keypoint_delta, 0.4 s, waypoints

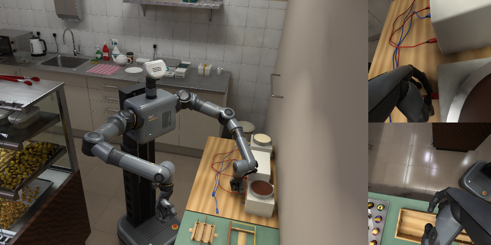R -29 1003 890, 49 58 -65, -55 78 28, 13, tips 17 26 108, 26 67 109, 6 44 75, -13 40 67. L 372 1221 1296, 18 90 -41, 23 -44 -87, 0, tips 15 -38 106, 25 -54 110, 6 -45 64, -14 -43 57. Base. Camera 1254, 2 49 87, 100 -3 0

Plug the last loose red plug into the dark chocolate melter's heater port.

R501500500503497498498504501t500500500i500499500m500500500r500500500 L497507501533484492536487491t502496498i499507496m500501501r500501501 B500500500
